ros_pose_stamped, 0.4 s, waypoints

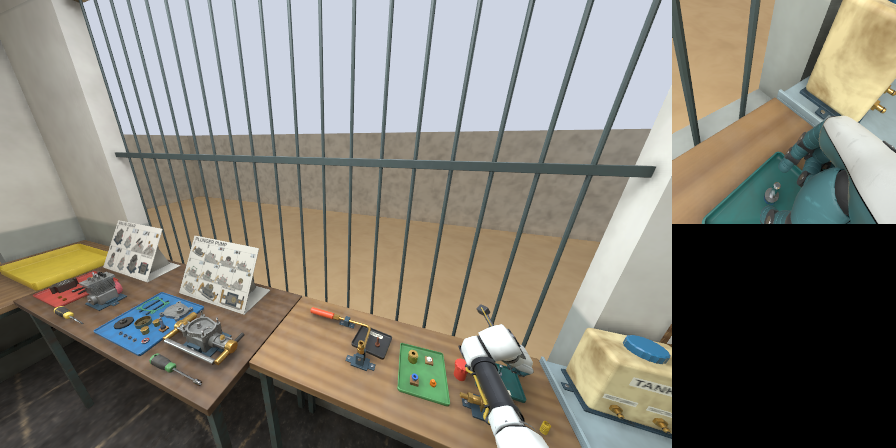R 571 -575 70, 36 -2 -93, -6 -100 0, 22, tips 15 21 124, 15 73 126, 7 43 74, -10 40 66, -21 39 59. Base. Camera 89 -12 735, 93 -7 -35, -7 -100 0
pose: {position: {x: 0.5707, y: -0.5747, z: 0.0697}, orientation: {x: 0.983, y: -0.029, z: 0.183, w: 0.007}}
gripper: {position: 0.0222}
thumb: {thumb_x: 0.0149, thumb_y: 0.0209, thumb_z: 0.1244}
index: {index_x: 0.0153, index_y: 0.0727, index_z: 0.1258}
middle: {middle_x: 0.0067, middle_y: 0.0435, middle_z: 0.0743}
ring: {ring_x: -0.0095, ring_y: 0.0402, ring_z: 0.0659}
little: {little_x: -0.0212, little_y: 0.0390, little_z: 0.0591}
base: {forward: 0.0000, left: 0.0000, turn_left: 0.000}

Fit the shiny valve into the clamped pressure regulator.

pose: {position: {x: 0.5690, y: -0.5856, z: 0.0553}, orientation: {x: 0.982, y: -0.030, z: 0.187, w: 0.007}}
gripper: {position: 0.0133}
thumb: {thumb_x: 0.0149, thumb_y: 0.0270, thumb_z: 0.1233}
index: {index_x: 0.0154, index_y: 0.0653, index_z: 0.1247}
middle: {middle_x: 0.0067, middle_y: 0.0435, middle_z: 0.0731}
ring: {ring_x: -0.0105, ring_y: 0.0402, ring_z: 0.0659}
little: {little_x: -0.0210, little_y: 0.0389, little_z: 0.0588}
base: {forward: -0.0001, left: 0.0000, turn_left: 0.000}
